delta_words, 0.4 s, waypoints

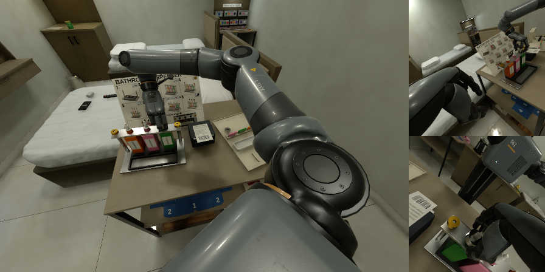R -177 395 429, -1 100 -1, 27 0 -96, 40, tips 17 19 124, 26 75 125, 6 75 124, -13 40 66. L -629 260 149, 34 94 6, -15 12 -98, 12, tips 17 -26 124, 25 -67 125, 6 -44 75, -13 -40 66. Base. Head -38 48. Camera 564, 0 74 67, 100 0 0

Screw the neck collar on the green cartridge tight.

R left 1 up 1 near 1 tipaway 1 ccw 47 tipright 1 open 1t500500500i500500500m500501500r500500500 L right 0 tipaway 0t501500500i500501500m500500500r500500500 B500500500
